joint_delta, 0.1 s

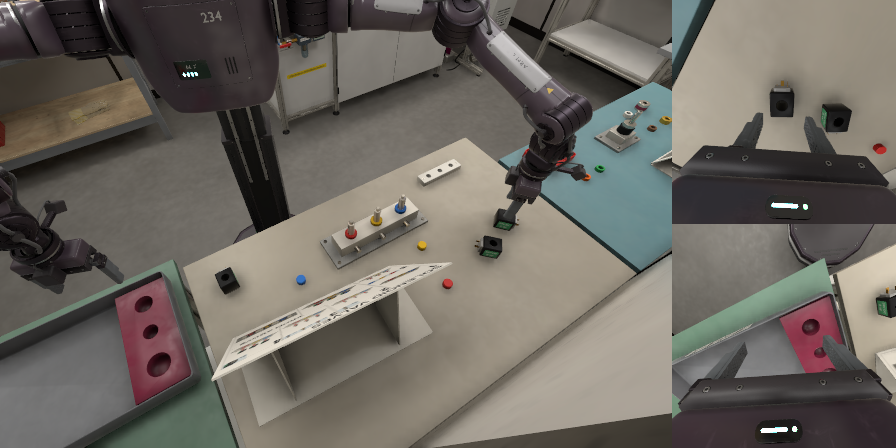R joints 113 61 -129 108 -69 5 134, 440 -321 1003, 0 -1 -100, 0 100 -1, 110. L joints 91 75 -122 50 -65 20 -54, 380 682 938, 0 -1 -100, 83 -55 0, 59. Torso joints 835. Base. Camera 834 143 1620, -58 9 -81, 18 98 -2

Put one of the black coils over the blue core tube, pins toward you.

R500501500501500500500500 L466475501456519527529500 B500500500
